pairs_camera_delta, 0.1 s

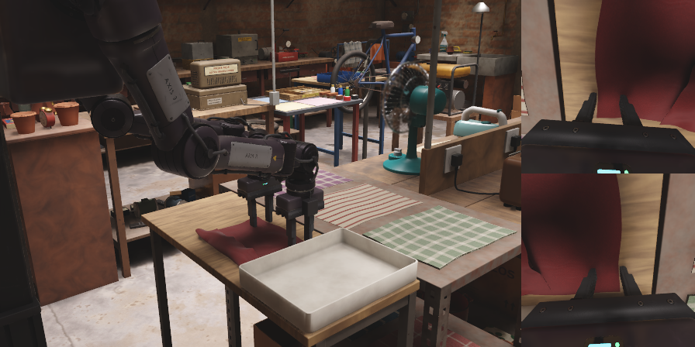R 95 159 1178, 2 95 30, 81 -20 56, 40. L 2 122 1303, 4 95 30, -81 21 -55, 40. Base. Camera 526, -3 -95 -30

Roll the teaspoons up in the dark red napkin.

R: position x=-2 y=+2 z=-1 rotation rx=-0.3 ry=+0.1 rz=-0.4 grip=-10 | L: position x=-2 y=+2 z=-1 rotation rx=-0.1 ry=+0.0 rz=+0.1 grip=-9 | base forward=+0 left=+0 turn_left=+0.0
